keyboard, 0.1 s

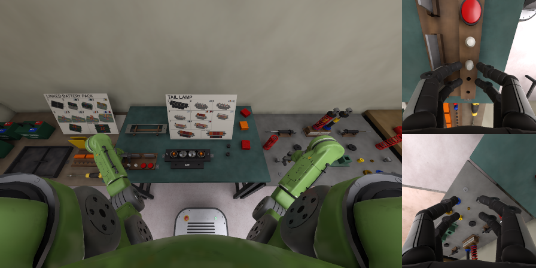R 474 692 253, 11 99 11, -63 -1 78, 37, tips 18 -27 147, 18 27 147, -18 27 147, -18 -27 147. L -447 782 293, 0 100 -1, 1 -1 -100, 25, tips 18 20 146, 18 -20 146, -18 -20 147, -18 20 147. Base. Head 0 57. Camera 819, 0 84 54, 100 0 0

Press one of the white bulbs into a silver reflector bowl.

R> x1 L> x6 thumb 0 -5 0 index 0 5 0 middle 0 5 0 ring 0 -5 0
